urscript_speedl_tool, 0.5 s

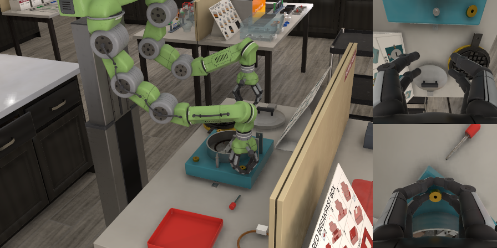R 157 1002 1445, 0 100 0, -97 0 -24, 0, tips 18 -7 143, 18 4 141, -18 19 146, -18 -17 146. L 217 891 1827, 0 100 0, -90 0 44, 58, tips 18 37 147, 18 -36 146, -18 -36 146, -18 37 147. Base. Camera 1092, -3 48 88, 100 7 0

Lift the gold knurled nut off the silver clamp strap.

speedl(in_tool([0.000, 0.001, 0.002, 0.01, 0.00, 0.01]), a=5) # right
rq_move(236) # right
set_thumb([0.000, -0.023, 0.009]) # right
set_index([0.000, 0.030, 0.014]) # right
set_middle([0.000, 0.029, 0.013]) # right
set_ring([0.000, -0.029, 0.014]) # right
speedl(in_tool([0.000, 0.000, 0.000, 0.00, 0.00, 0.00]), a=5) # left
rq_move(138) # left
set_thumb([0.000, 0.000, 0.000]) # left
set_index([0.000, 0.000, 0.000]) # left
set_middle([0.000, 0.000, 0.000]) # left
set_ring([0.000, 0.000, 0.000]) # left
set_base([0.000, 0.000, 0.000])
